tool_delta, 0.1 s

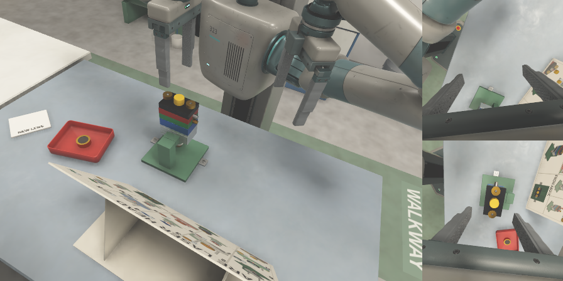R -48 358 551, 0 100 0, -44 0 -90, 90. L 217 378 497, 0 100 0, 15 0 -99, 128. Camera 1495, 7 73 68, 100 -9 0

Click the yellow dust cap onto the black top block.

R448485491500500500538 L500499500
